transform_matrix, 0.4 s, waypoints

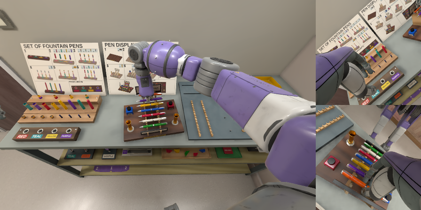R 541 -148 129, 40 -10 -91, -89 17 -42, 8, tips 16 32 124, 24 56 125, 6 55 125, -10 42 59. L 472 366 267, 0 0 -100, -86 50 0, 28, tips 15 -25 124, 24 -68 125, 6 -68 125, -10 -40 66. Base. Head -21 50. Camera 100 -28 590, 60 -23 -77, -36 -93 0
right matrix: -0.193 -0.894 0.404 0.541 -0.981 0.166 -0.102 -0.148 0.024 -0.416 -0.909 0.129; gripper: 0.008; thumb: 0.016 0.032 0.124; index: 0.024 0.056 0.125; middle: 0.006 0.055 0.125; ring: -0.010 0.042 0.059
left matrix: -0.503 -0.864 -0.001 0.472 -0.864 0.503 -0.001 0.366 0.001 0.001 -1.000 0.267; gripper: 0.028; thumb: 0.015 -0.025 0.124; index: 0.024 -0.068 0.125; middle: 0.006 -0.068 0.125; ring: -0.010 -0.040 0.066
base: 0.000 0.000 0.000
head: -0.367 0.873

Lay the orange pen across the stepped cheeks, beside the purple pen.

right matrix: -0.193 -0.894 0.404 0.541 -0.981 0.165 -0.102 -0.148 0.025 -0.416 -0.909 0.129; gripper: 0.012; thumb: 0.016 0.031 0.124; index: 0.024 0.058 0.125; middle: 0.006 0.056 0.125; ring: -0.010 0.041 0.060
left ring: -0.010 -0.040 0.067
head: -0.366 0.871
